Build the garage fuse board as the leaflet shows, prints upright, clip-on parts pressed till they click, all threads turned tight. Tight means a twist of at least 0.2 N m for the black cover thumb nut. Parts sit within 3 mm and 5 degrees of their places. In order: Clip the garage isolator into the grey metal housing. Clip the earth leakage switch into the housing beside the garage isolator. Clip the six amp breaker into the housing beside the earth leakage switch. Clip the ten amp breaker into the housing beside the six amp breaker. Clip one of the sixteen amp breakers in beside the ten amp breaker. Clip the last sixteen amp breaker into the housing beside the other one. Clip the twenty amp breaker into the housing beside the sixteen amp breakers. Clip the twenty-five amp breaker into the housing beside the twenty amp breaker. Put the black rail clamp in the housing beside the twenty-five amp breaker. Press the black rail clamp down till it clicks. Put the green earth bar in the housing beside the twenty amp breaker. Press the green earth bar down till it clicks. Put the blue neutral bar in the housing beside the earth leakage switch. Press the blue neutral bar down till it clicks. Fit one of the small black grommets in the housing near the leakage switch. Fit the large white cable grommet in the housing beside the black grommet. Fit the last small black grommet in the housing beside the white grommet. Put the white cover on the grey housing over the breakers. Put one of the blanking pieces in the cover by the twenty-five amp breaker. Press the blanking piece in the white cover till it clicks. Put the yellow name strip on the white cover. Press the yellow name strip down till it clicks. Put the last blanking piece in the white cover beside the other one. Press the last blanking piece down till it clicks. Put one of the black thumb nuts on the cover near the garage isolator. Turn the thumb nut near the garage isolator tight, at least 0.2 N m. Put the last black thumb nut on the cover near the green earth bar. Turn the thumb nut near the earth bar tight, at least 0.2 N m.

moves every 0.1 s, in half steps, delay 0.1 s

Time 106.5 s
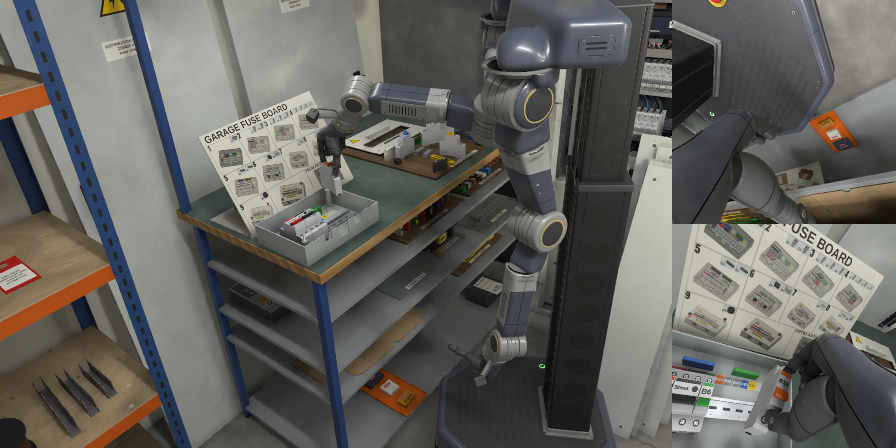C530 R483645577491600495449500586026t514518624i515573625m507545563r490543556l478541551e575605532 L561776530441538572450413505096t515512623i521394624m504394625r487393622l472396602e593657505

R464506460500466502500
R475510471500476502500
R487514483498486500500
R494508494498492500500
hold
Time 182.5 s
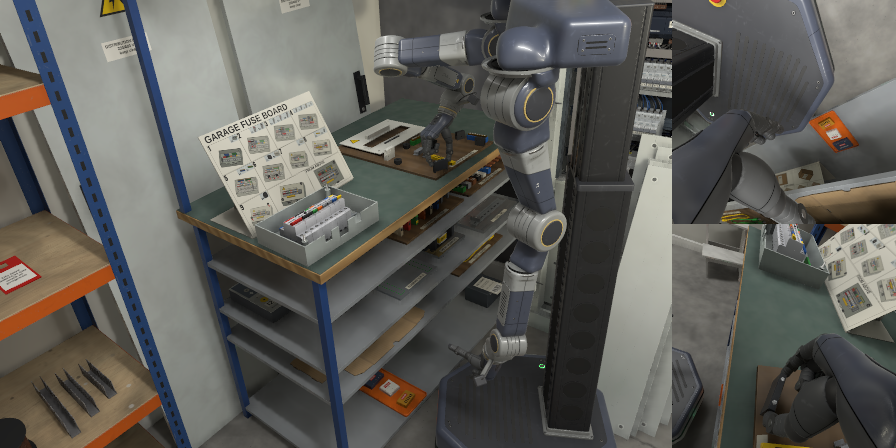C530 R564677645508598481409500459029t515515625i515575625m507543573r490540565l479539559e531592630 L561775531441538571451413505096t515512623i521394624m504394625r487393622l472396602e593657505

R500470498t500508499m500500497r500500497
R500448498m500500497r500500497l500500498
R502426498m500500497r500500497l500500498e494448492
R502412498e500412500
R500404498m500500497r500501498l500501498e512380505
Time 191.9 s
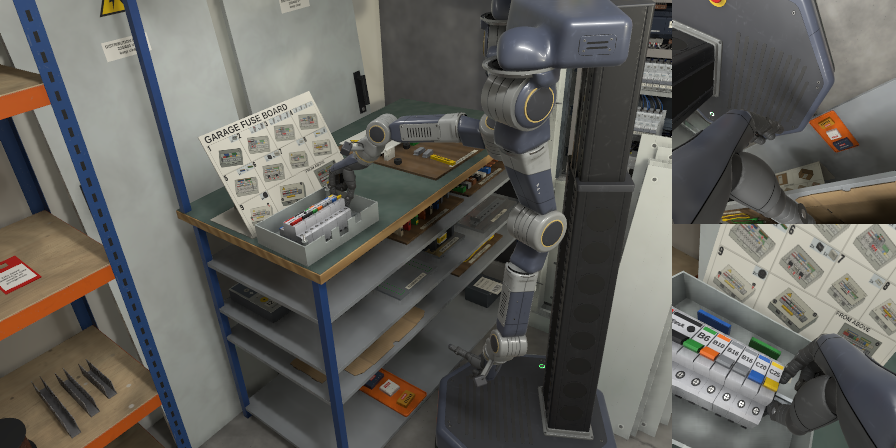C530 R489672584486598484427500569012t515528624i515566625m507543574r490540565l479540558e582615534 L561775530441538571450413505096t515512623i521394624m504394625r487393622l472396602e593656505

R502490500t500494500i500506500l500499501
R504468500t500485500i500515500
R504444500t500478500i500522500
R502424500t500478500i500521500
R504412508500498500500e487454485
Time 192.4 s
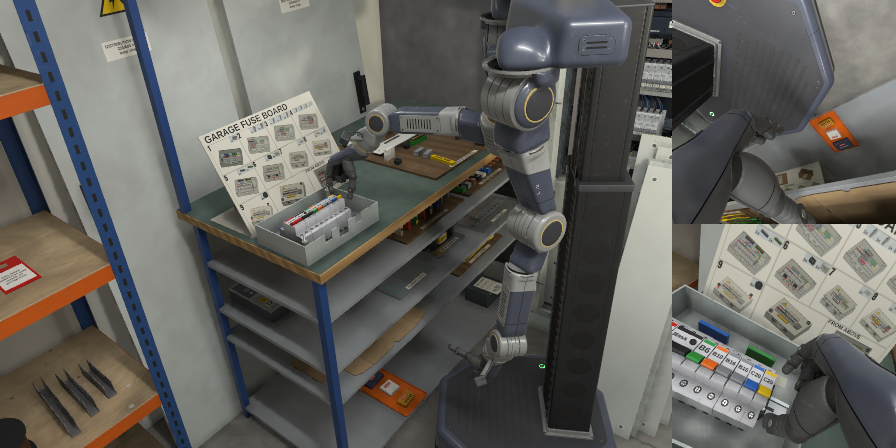C530 R489661584486598484427500569044t515506625i515588625m507543574r490540566l478539559e581610532 L561775530441538571450413505096t515512623i521394624m504394625r487393622l472396602e593656505

R511412527502496498500e476454491
R518428549502492498500e468468499
R527458575502486498500e453488512
R534482594504484496500e439504525
R535496602504482496500e428512535
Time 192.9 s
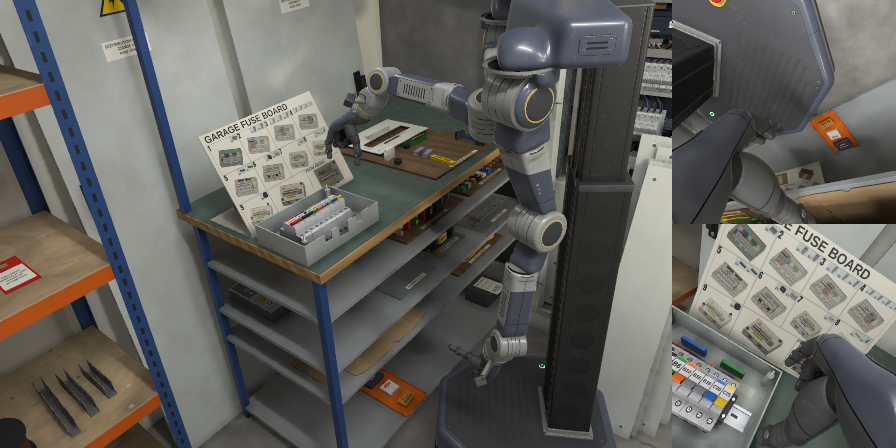C530 R493646597489598485422500563054t515499625i515594625m507543574r490540566l478539559e574603532 L561775530441537572451413505096t515512623i521394624m504394625r487393622l472396602e593657505

R533500604506482496500e420514548
R529500603506482496500
R523500603506482498500
R517498605506482498500
R509500607506482496500e415506596
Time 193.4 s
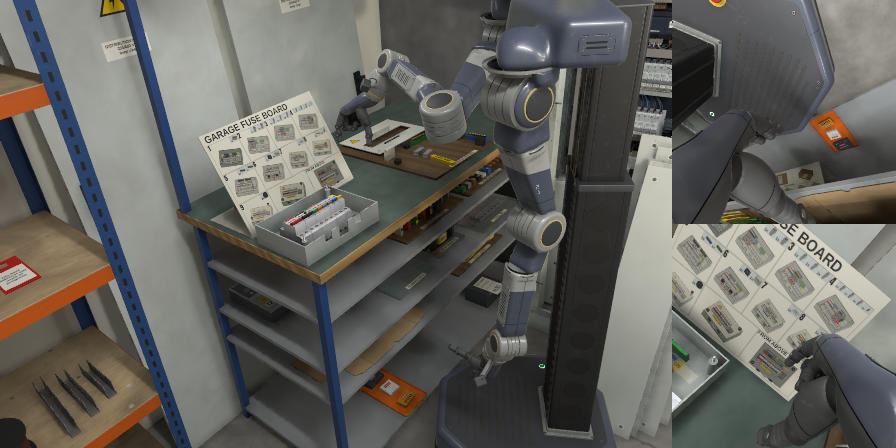C530 R501645626494599489413500549054t515499625i515594625m507543574r490540566l478539559e551607547 L561776530441538571450413505096t515512623i521394624m504394625r487393622l472396602e593656505

R503500606506482496500e423498605
R497498606506482498500e435500609
R493498606506482498500e447500612
R489498606506482498500e459496610
R483500603508482500500e471492609
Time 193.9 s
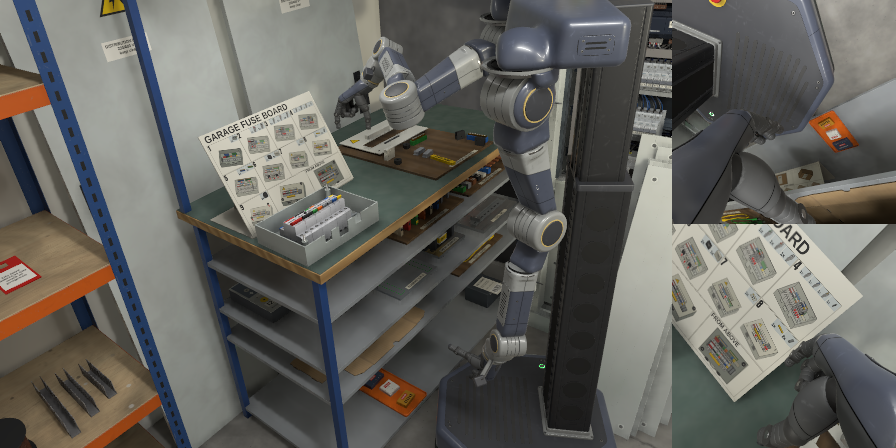C530 R500645655499600493405501532054t515499625i515594625m507543574r490540566l478539559e532608576 L561775530441538571450413505096t515512623i521394624m504394625r487393622l472396602e593657505

R481500601508484500500e479488605
R479498597506484500500
R482498585506486500500
R487498563506490500500
R490498538504494500500
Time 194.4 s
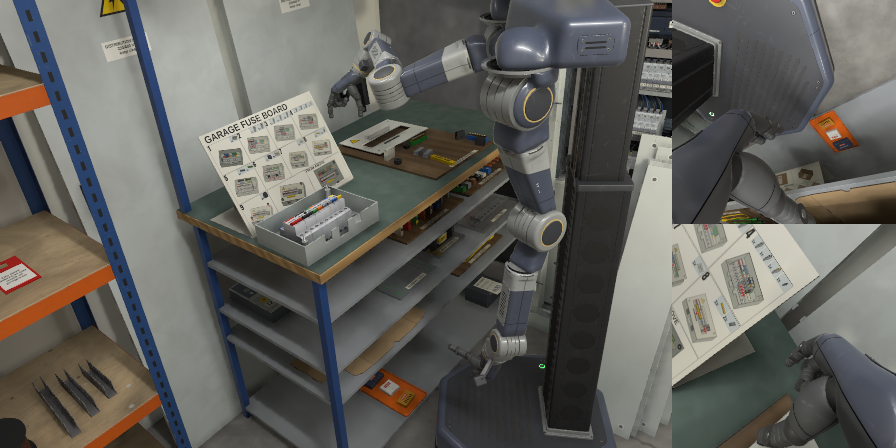C530 R495646683501600499401501516054t515499625i515594625m507543574r490540566l478539559e527605608 L561775531441538571451413505096t515512623i521394624m504394625r487393622l472396602e593657505

R495498514
hold
hold
R502498498
Re496484498
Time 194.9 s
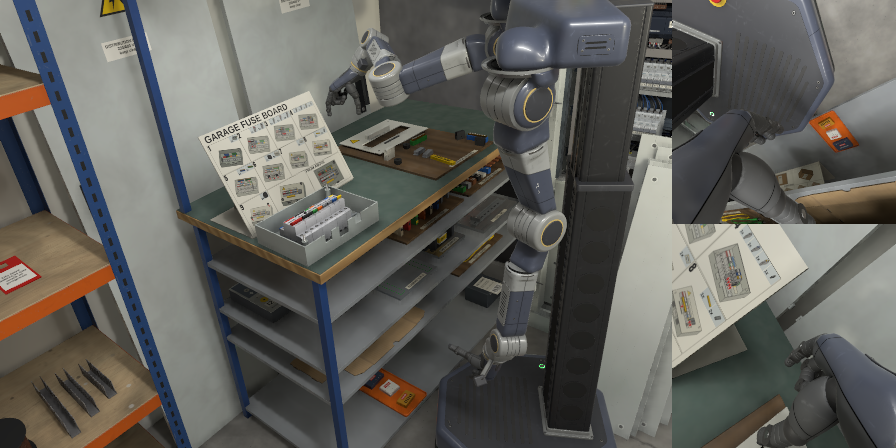C530 R494646685500600500401500515054t515499625i515594625m507543574r490540566l478539559e527605610 L561775531441538571450413505096t515512623i521394624m504394625r487393622l472396602e593657505

Re488456495
Re484432493
Re488430499
Re492428504
Re494426506
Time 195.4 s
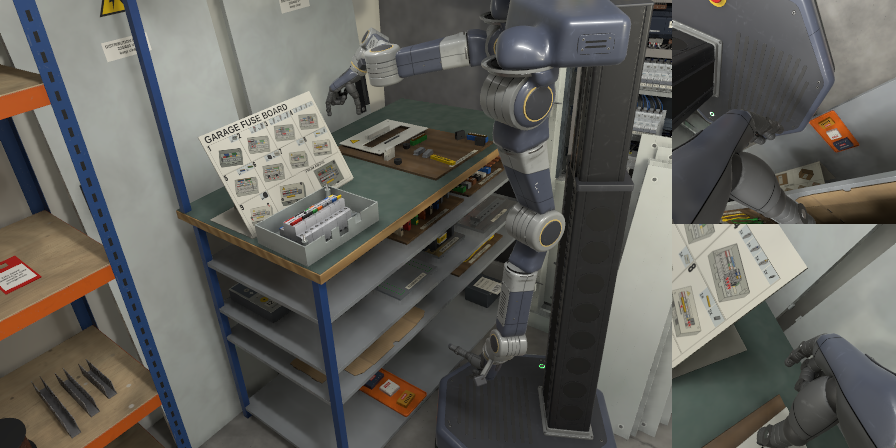C530 R494646685500600500401500515054t515499625i515594625m507543574r490540566l478539559e525592609 L561775531441538571451413505096t515512623i521394624m504394625r487393622l472396602e592656505

Re502424510
Re507422518
Re511428521
Re515434523
Re521434529
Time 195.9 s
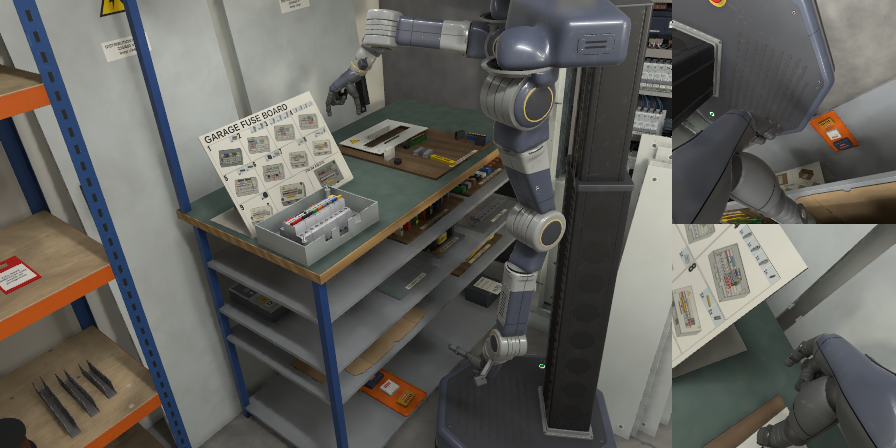C530 R494646686500600500401500516054t515499625i515594625m507543574r490540566l478539559e527567614 L561775531441538571451413505096t515512623i521394624m504394625r487393622l472396602e592656505

Re523442529
hold
hold
hold
R522504505498490502500
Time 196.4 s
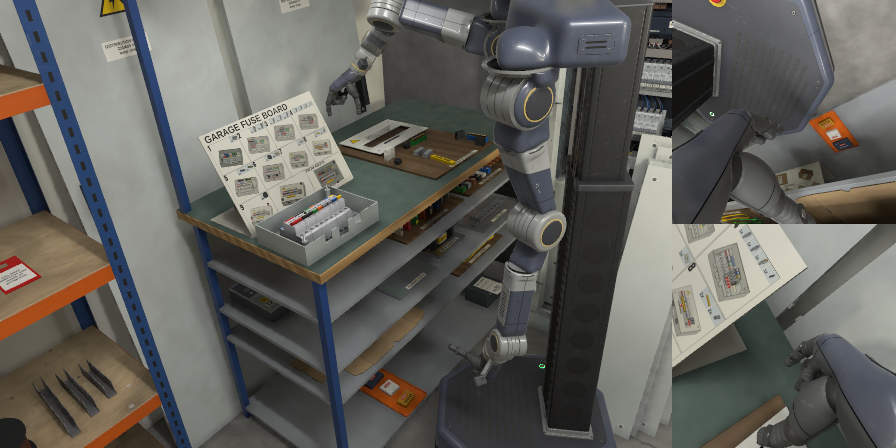C530 R494646686500600500401500516054t515499625i515594625m507543574r490540566l478539559e530560618 L561775531441538571451413505096t515512623i521394624m504394625r487393622l472396602e593656505

R545510512496482502500e502520534
R565514521494476500500
R575516526492470500500
R579518528492468500500
R581518528492468500500
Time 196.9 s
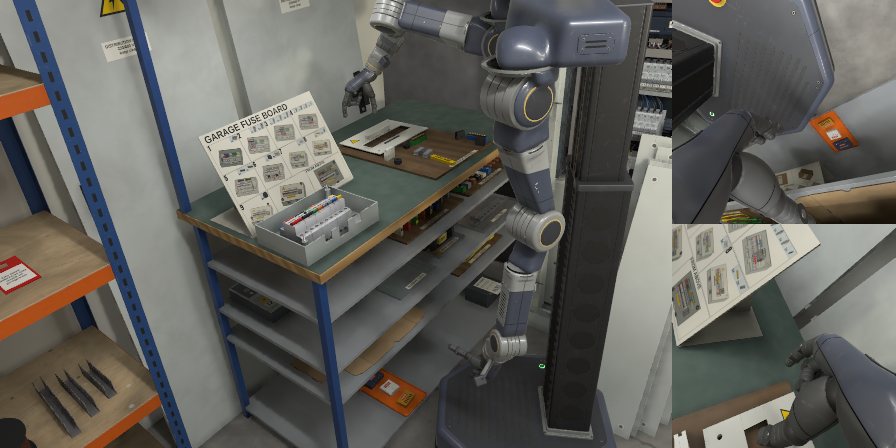C530 R509649690500600495400500494054t515499625i515594625m507543574r490540566l478539559e532564628 L561775531441538571451413505096t515512623i521394624m504394625r487393622l472396602e592656505

R579518526492468500500e537528576
R579518526492468498500e541526570
R579518526492468498500
R579518526492468498500
R577518524494468496500
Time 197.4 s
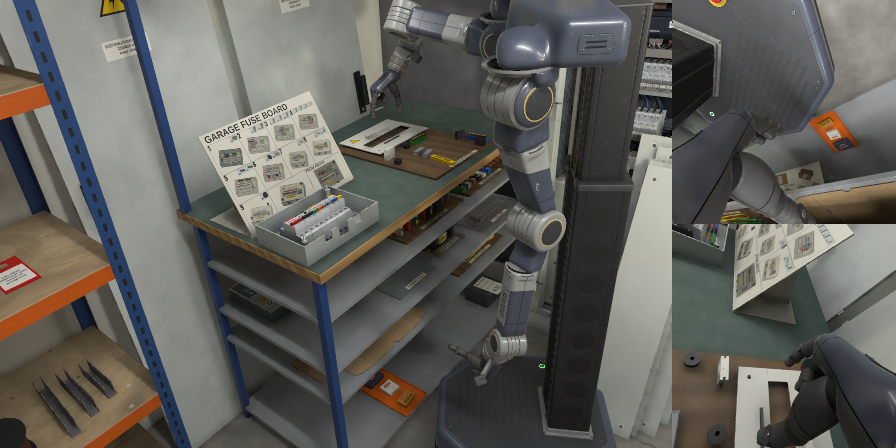C530 R533655699505599488408500461054t515499625i515594625m507543574r490540566l478539559e544575651 L561775531441538571451413505096t515512623i521394624m504394625r487393622l472396602e593656505

R577518524494468496500
R577524524494468496500
R575532524494470496500e562546549
R559548519494476498500e562548539
R539558512496484498500e551552528 Le500500500
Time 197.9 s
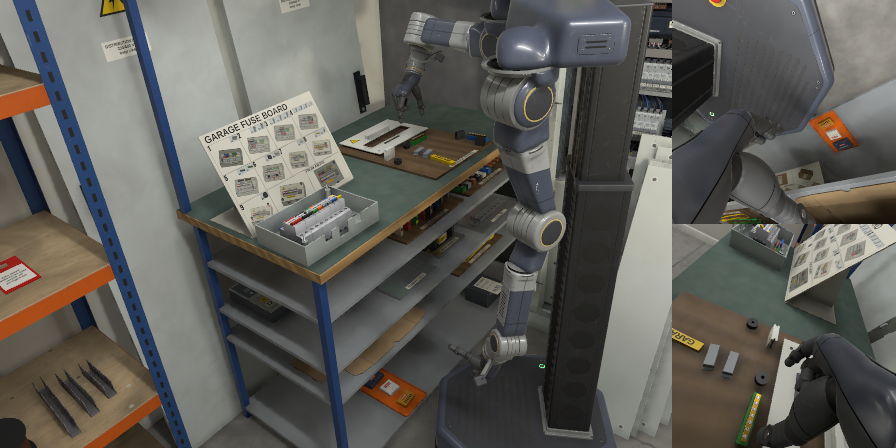C530 R552663705512598485422500438054t515499625i515594625m507543574r490540566l478539559e556585662 L561775531441538571451413505096t515512623i521394624m504394625r487393622l472396602e593657505

R522548503500492498500
R506530498
R500512498
R502500498500500500500
hold
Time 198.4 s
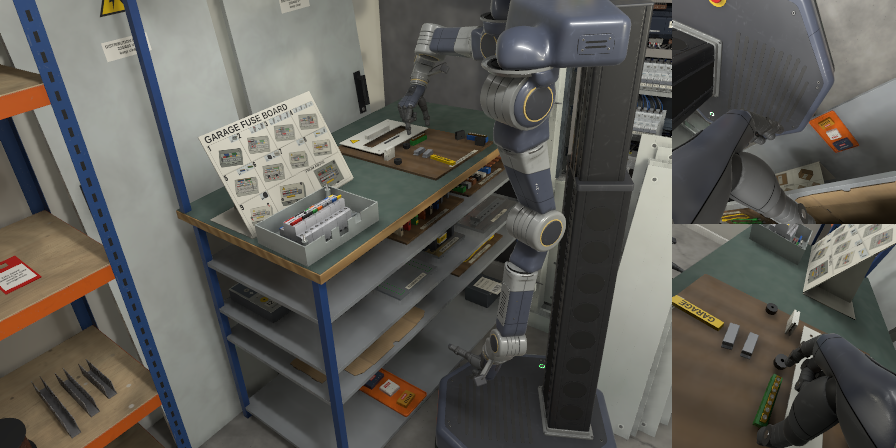C530 R555672706514598485425500433054t515499625i515594625m507543574r490540566l478539559e564594666 L561775531441538571450413505096t515512623i521394624m504394625r487393622l472396602e593657505

hold
hold
hold
R500498496
R500498494
hold
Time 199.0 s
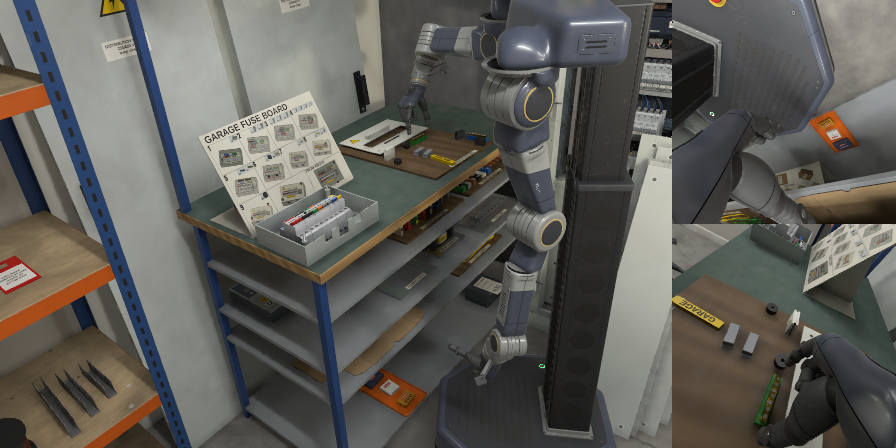C530 R555672706514598484425500433054t515499625i515594625m507543574r490540566l478539559e564594666 L561775531441538571450413505096t515512623i521394624m504394625r487393622l472396602e593657505

hold
hold
R500516498
R498536496500498500500
R500544496
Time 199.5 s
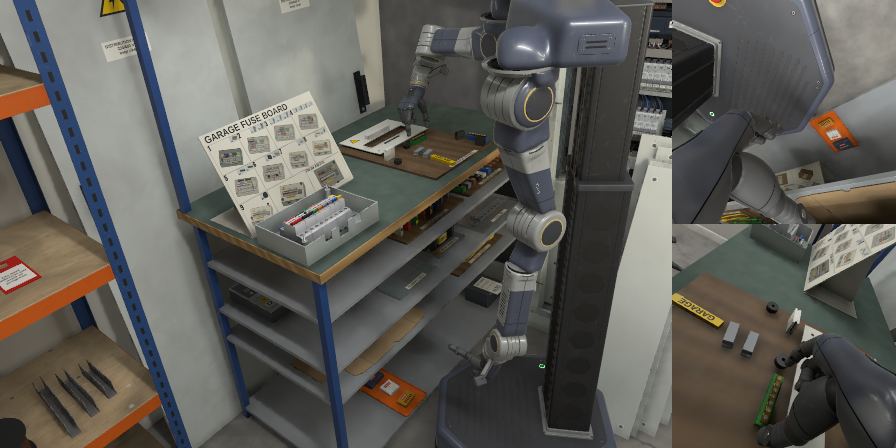C530 R555675706514598484426500433054t515499625i515594625m507543574r490540566l478539559e565595666 L561775531441538571451413505096t515512623i521394624m504394625r487393622l472396602e593657505

R500538498
R500520498
R500504496
R502498496
hold
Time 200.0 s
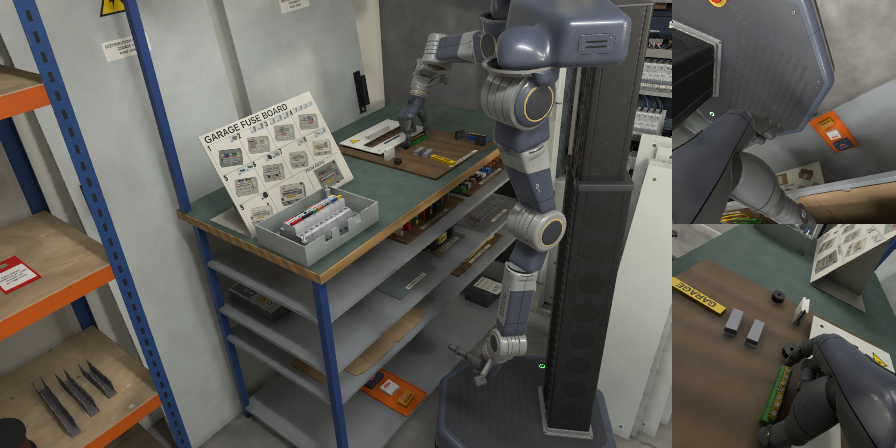C530 R555682706514598484426500433054t515499625i515594625m507543574r490540566l478539559e569602666 L561775531441538571450413505096t515512623i521394624m504394625r487393622l472396602e593657505

hold
hold
R502498498
R502498498
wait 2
Rt500504500i500494500
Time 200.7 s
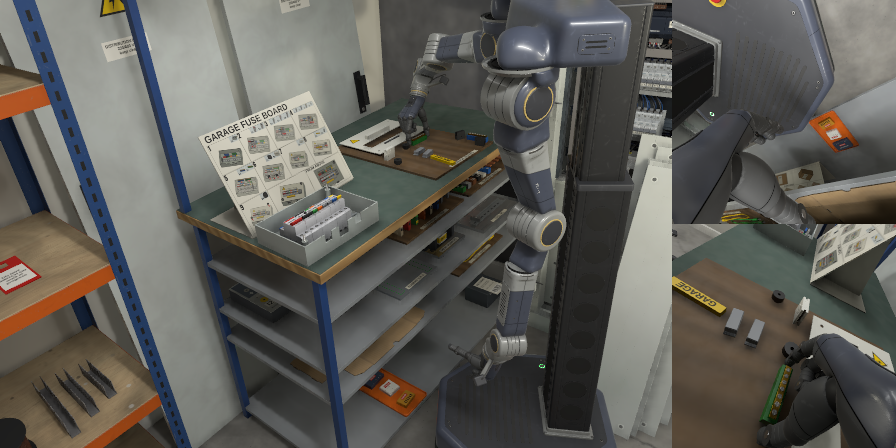C530 R555682706514598484426500433054t515499625i515594625m507543574r490540566l478539559e569602666 L561775531441538571451413505096t515512623i521394624m504394625r487393622l472396602e593657505

hold
Rt500504500i500495500
Rt500504500i500494500
Rt500499500i500499500
Rt500504500i500495500m500500499r500501499l501500499
Rt501507500i501493500m500500497r500500497l501500497
hold
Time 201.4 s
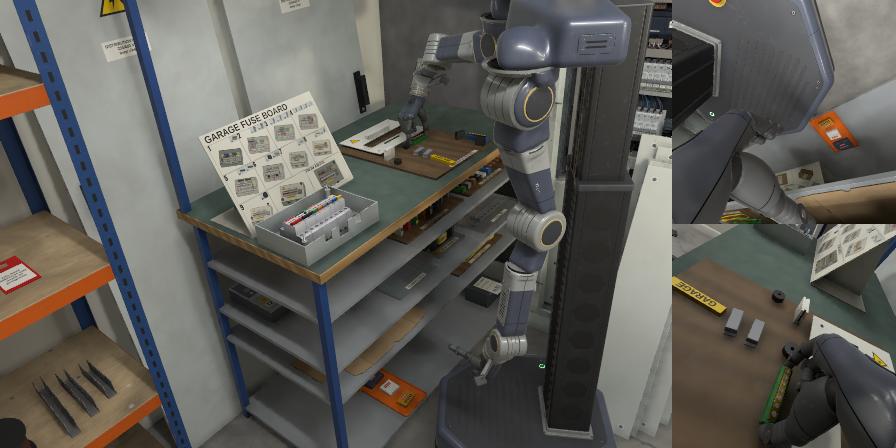C530 R555682706514598484426500433047t515503624i515587625m507543574r490540565l479539559e569602666 L561775531441538571451413505096t515512623i521394624m504394625r487393622l472396602e593657505

R502496498t500508500i500492500m500500497r500500497l500500497
R502494498i500492500m500500497r500500497
R502480498m500500497r500500497l500500498
R500460496m500500497r500500497l501501498
R498438494
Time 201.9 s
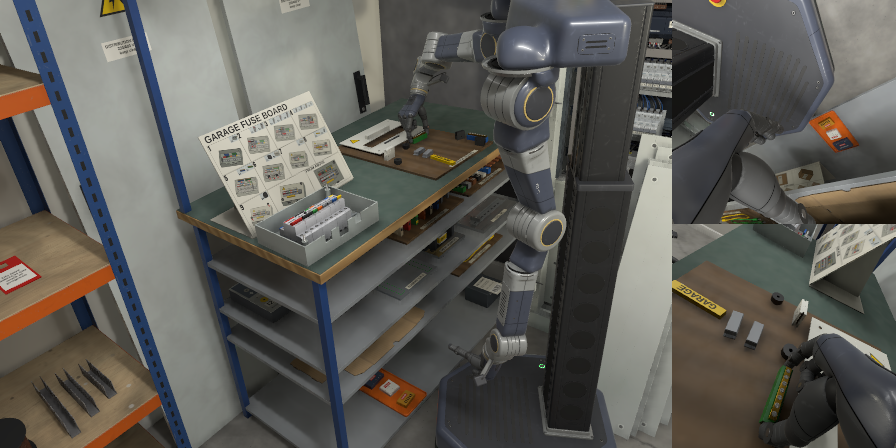C530 R555679706514598484426500433046t515504624i515587625m507543569r490540560l479540555e568601666 L561775531441538571451413505096t515512623i521394624m504394625r487393622l472396602e593657505

R496418490m500500497r500501498l500501498e460438490
R485418475
R466436448500498500500
R451460428m500501499r500502499
R442482417500498500500e427464433
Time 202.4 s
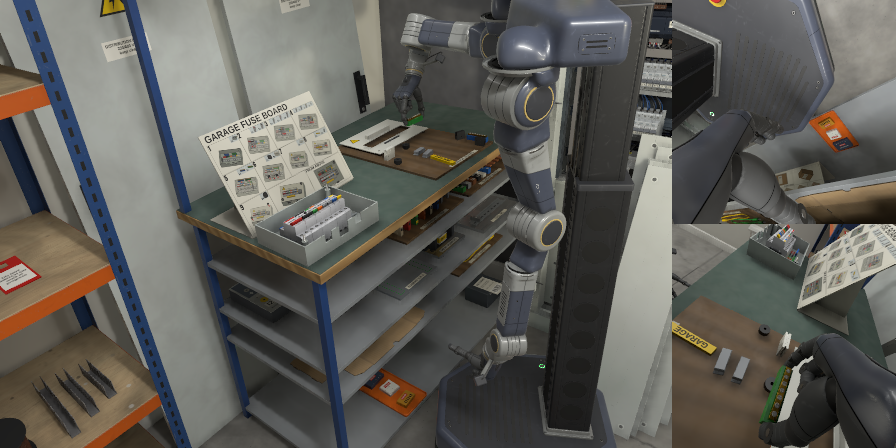C530 R549661698514598485427500432046t515504624i515587625m507543565r490541558l478541552e554585660 L561775531441538571451413505096t515512623i521394624m504394625r487393622l472396602e593657505

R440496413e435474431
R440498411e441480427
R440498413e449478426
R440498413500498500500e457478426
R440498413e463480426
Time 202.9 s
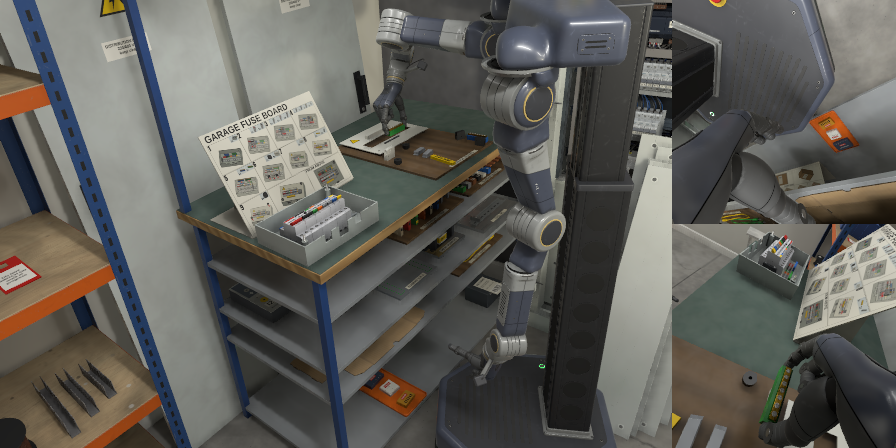C530 R530660672514598485427500431046t515504624i515587625m507544565r490542557l478541552e533576635 L561775531441538571451413505096t515512623i521394624m504394625r487393622l472396602e593657505

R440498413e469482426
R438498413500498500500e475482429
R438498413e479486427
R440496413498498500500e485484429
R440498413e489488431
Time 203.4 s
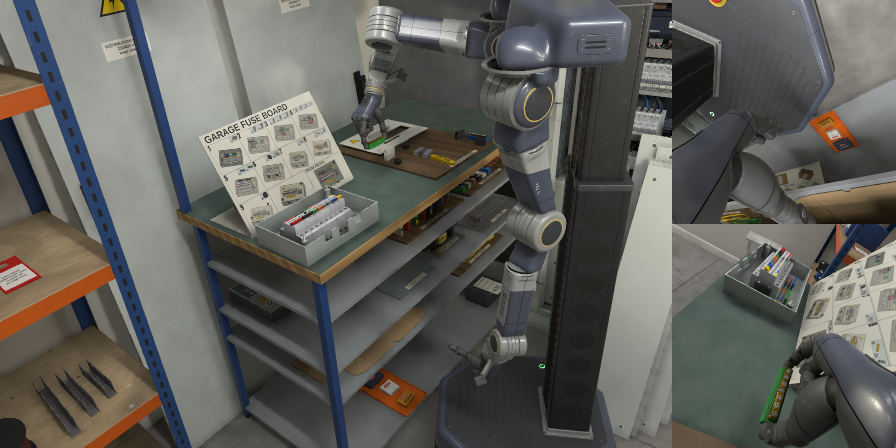C530 R512660649515598485429500430041t515507624i515583625m507544565r490542557l478541552e526571614 L561775531441538571450413505096t515512623i521394624m504394625r487393622l472396602e593656505

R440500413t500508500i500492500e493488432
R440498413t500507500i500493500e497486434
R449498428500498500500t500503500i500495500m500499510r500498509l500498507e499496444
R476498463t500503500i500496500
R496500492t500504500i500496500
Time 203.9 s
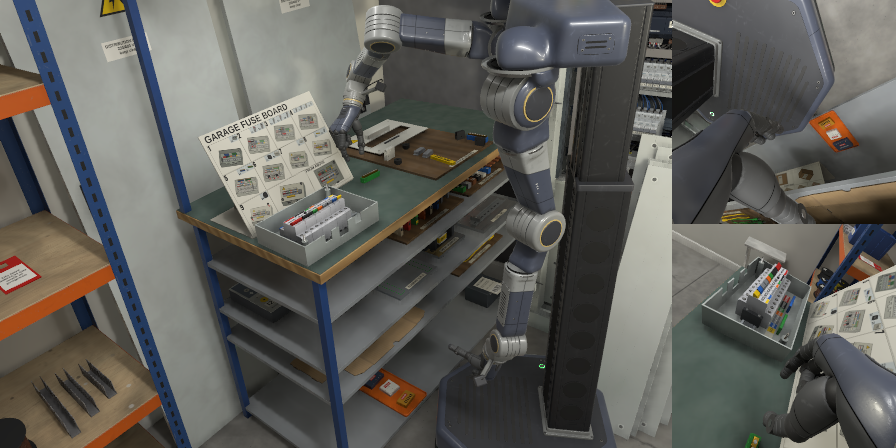C530 R498660629515598485429500429027t515515624i515573625m507543570r491540562l478539556e525569600 L561776530441538571450413505096t515512623i521394624m504394625r487393622l472396602e592656505

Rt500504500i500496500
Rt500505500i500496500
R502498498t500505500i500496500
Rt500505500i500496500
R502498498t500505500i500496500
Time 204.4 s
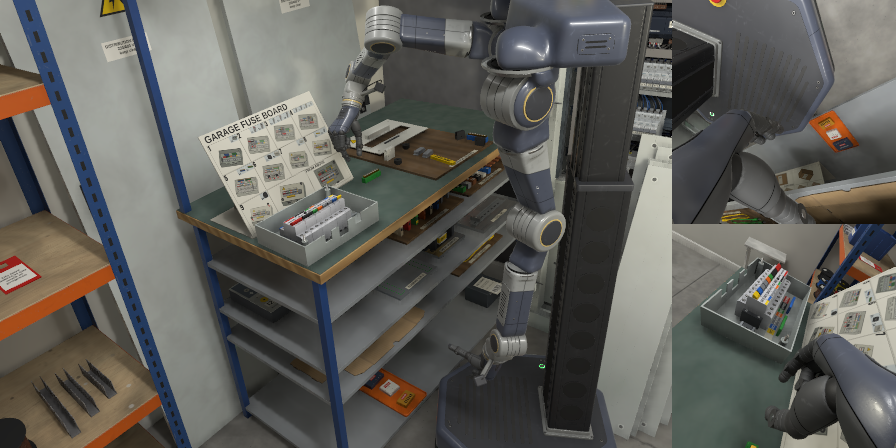C530 R498660629515598485429500429017t515523625i515566625m507543574r490540566l478539559e525569599 L561775531441538571450413505096t515512623i521394624m504394625r487393622l472396602e593656505

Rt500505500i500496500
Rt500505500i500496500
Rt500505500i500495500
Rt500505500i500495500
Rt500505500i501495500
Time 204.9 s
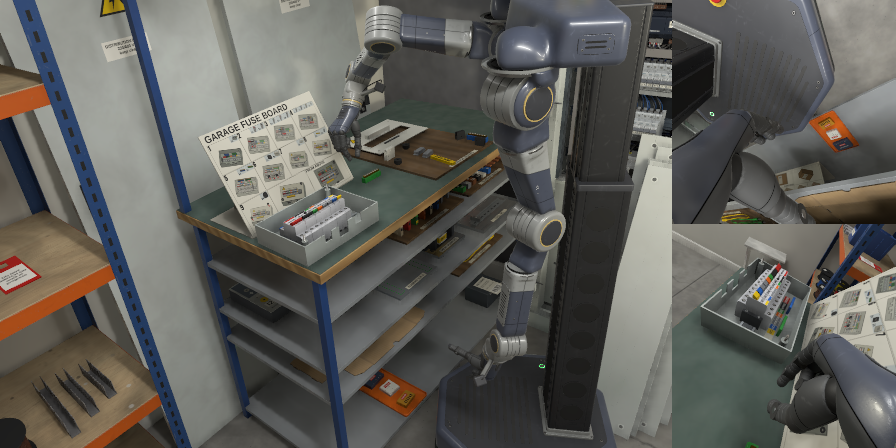C530 R498660629515598485429500429006t515530625i516560625m507543574r490540566l478539559e525569599 L561775531441538571450413505096t515512623i521394624m504394625r487393622l472396602e593656505

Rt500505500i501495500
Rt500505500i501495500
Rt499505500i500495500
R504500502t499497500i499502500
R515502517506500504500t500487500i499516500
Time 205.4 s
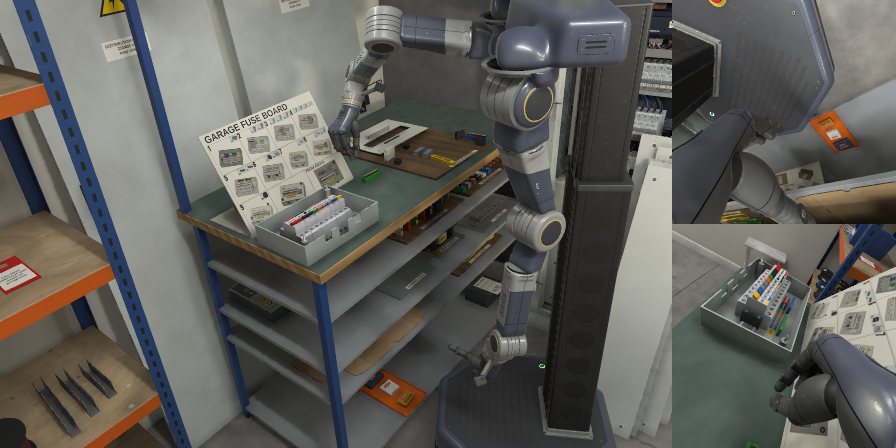C530 R498660629515598485429500429000t515537625i516553626m507543574r490540566l478539559e525569599 L561775531441538571450413505096t515512623i521394624m504394625r487393622l472396602e593656505

R530508535510500510500t501479500i499525500
R548516552513500515500t500475500i499528500
R555528563517500517500t500474499i500527499e499512532
R546546552515500515500t500480499i500519499e498522538
R532558534510500510500e495548526
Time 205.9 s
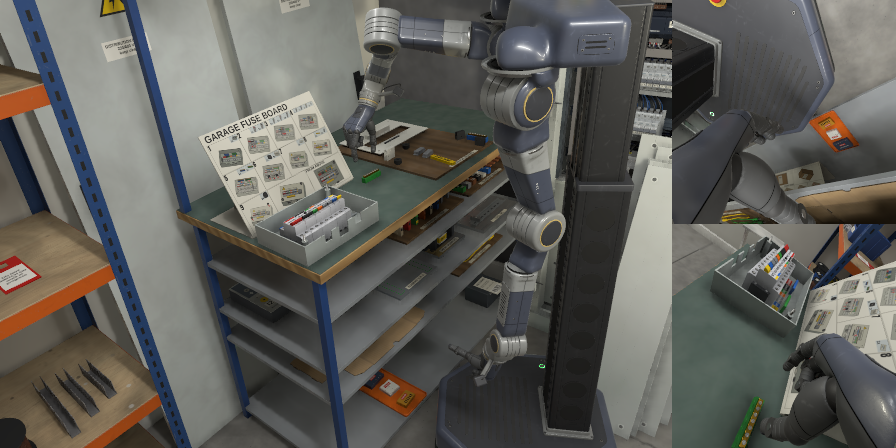C530 R508665642504600497429500429047t515504625i515590626m507543574r490540566l478539559e525570604 L561775531441538571451413505096t515512623i521394624m504394625r487393622l472396602e592656505

R517550517506500506500e496552510
R506532504e498536502
R502514498e498520498
hold
hold
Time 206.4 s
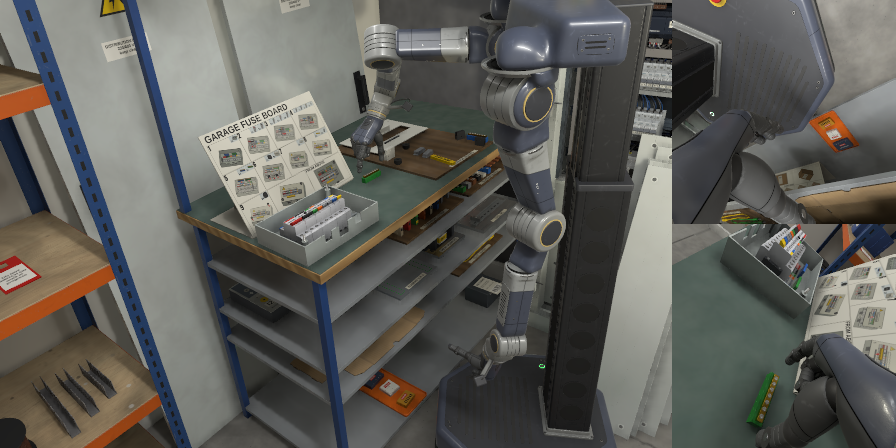C530 R511675646500600500429500429058t515497624i515596625m507543574r490540566l478539559e524580607 L561775531441538572450413505096t515512623i521394624m504394625r487393622l472396602e593656505

hold
R500518500
R500536500e500538502
R500540498e500548494
R500536498500500500500e502540498
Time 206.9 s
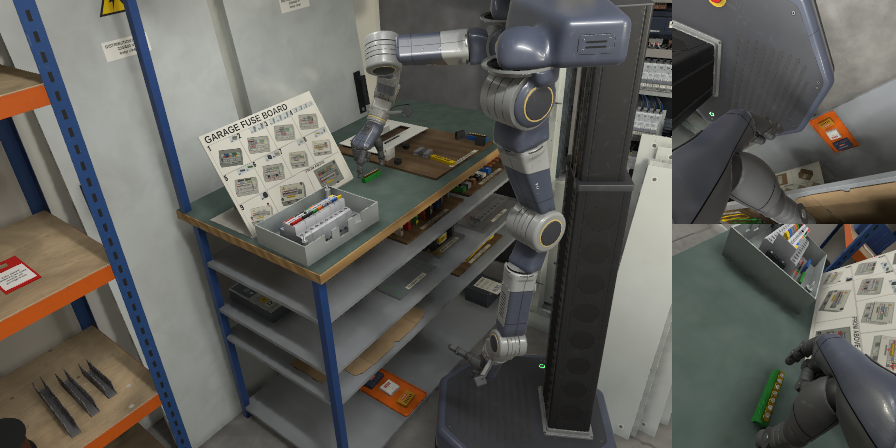C530 R511681646500600500429500429058t515497624i515596625m507543574r490540566l478539559e524584607 L561776531441538571450413505096t515512623i521394624m504394625r487393622l472396602e592656505

R502520498
hold
hold
hold
Rt500506500i500495500
Rt500507500i500494500
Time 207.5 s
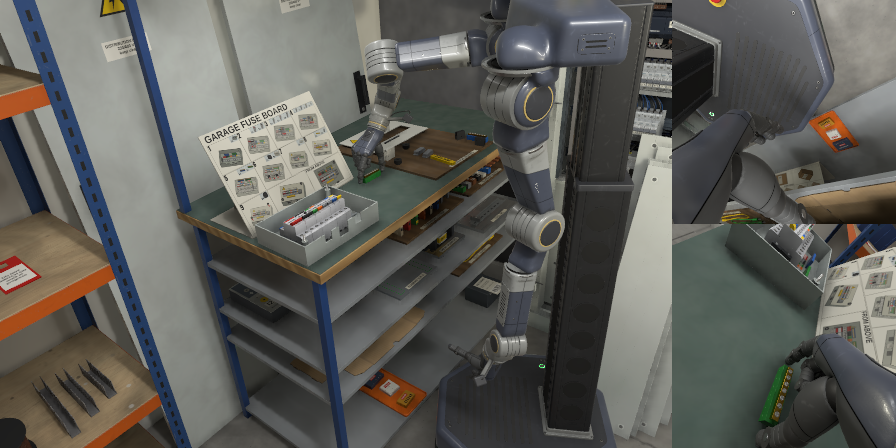C530 R511684646500600500429500429058t515497624i515596625m507543574r490540566l478539559e524590607 L561775531441538571451413505096t515512623i521394624m504394625r487393622l472396602e592656505

Rt500507500i500494500
Rt500507500i500494500
Rt500507500i500494500
Rt500502500i500498500
Rt500506501i500493501m500500498r500500498l501500499
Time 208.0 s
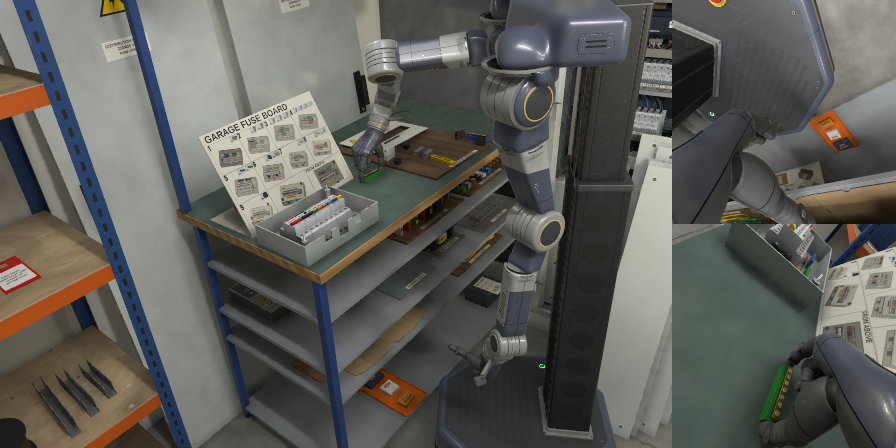C530 R511684646500600500429500429046t515505624i515589625m507543574r490540566l478539559e524589607 L561775531441538571451413505096t515512623i521394624m504394625r487393622l472396602e592656505

Rt500508501i500491501m500500497r500500497l501501497
Rt500509500m500500497
R500496500m500500497r500500497l501500497
R500490500m500500497r500500497l500500498
R502472498i501492500m500500497l500500498
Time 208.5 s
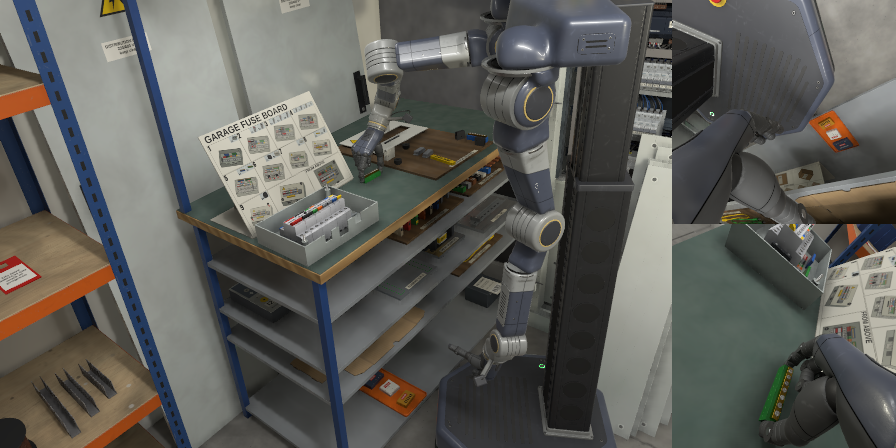C530 R511684646500600500429500429045t515506624i515588626m507543571r490540563l479539556e524589607 L561775531441538571450413505096t515512623i521394624m504394625r487393622l472396602e592656505

R502450498m500500497r500500497l500501498
R500428498e501454484
R498414492m500500497r499501498l500501498e499444478
R483418473e502446458
R466434450e505452442
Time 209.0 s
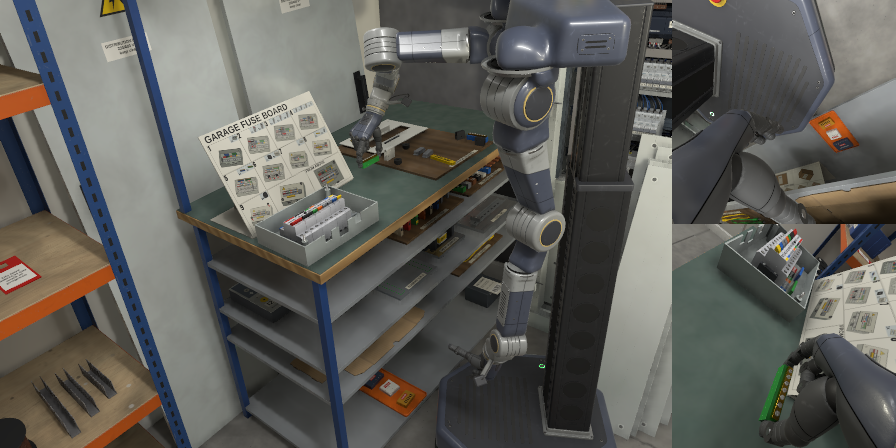C530 R510667645500600500429500430045t515506624i515588626m507544566r490541559l479541553e524577600 L561775531441538571451413505096t515512623i521394624m504394625r487393622l472396602e592656505

R451460430m500501499r500501499e509464434 Le502502500
R442484419500498500500e511478432
R440498413e513488435
R438500413e515490439
R438498413500498500500e514496447
